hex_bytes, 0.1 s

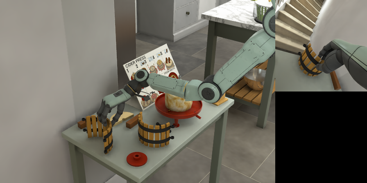R -152 960 1400, -30 94 -15, -84 -34 -42, 22, tips 19 36 149, 31 77 150, 8 78 150, -13 48 80. Base. Camera 1072, -1 49 87, 100 2 0

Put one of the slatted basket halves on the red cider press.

800800800800800800DF78008008008007E18018007E0801800800800800800800
